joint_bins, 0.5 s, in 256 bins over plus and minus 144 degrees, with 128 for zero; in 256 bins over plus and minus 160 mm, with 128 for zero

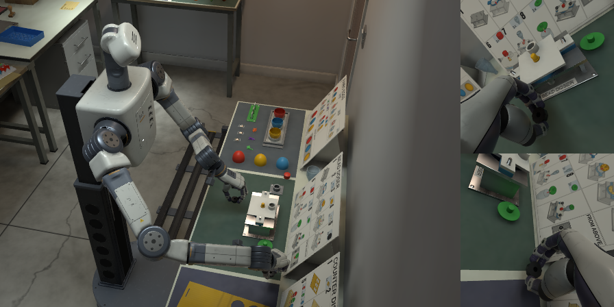R joints 50 39 -52 60 91 -61 -60, 635 -277 46, 0 0 -100, 46 89 0, 21, tips 15 28 124, 23 64 125, 6 63 125, -10 41 57, -21 41 52. L joints 25 15 -59 114 -5 -99 66, 450 20 70, 0 0 -100, -99 -15 0, 20, tips 15 -30 124, 24 -65 125, 6 -65 125, -10 -41 57, -22 -41 51. Torso joints 759. Base. Camera 667 -1271 1405, -14 75 -64, 98 19 2

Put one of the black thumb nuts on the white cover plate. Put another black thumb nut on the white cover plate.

132 125 126 128 131 117 117 16 127 128 128 128 128 128 128 128 128 128 129 127 128 128 128 137 125 136 121 132 123 126 13 128 128 128 128 128 128 128 128 128 128 128 128 128 128 128 128 128 128 128
